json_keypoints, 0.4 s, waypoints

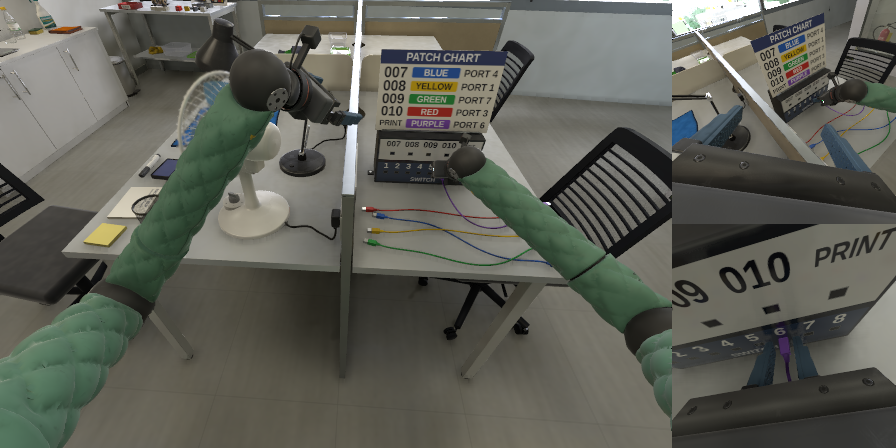R 959 -382 57, 74 -8 -66, -11 -99 0, 26. L 774 -32 376, 72 -56 -41, -70 -62 -36, 110. Base. Camera 146 -6 626, 72 -3 -69, -4 -100 0
{"right": {"points": [869.9, -372.1, 136.6, 961.7, -359.2, 57.0, 956.6, -404.6, 56.9]}, "left": {"points": [687.6, 35.4, 425.3, 728.3, -72.5, 352.3, 818.7, 8.5, 398.8]}, "base": [0.0, 0.0, 0.000]}

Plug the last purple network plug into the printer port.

{"right": {"points": [800.5, -381.4, 203.5, 893.3, -382.1, 124.0, 881.5, -426.3, 123.8]}, "left": {"points": [687.6, 35.3, 425.2, 728.3, -72.6, 352.3, 818.8, 8.4, 398.7]}, "base": [-0.1, 0.0, 0.000]}
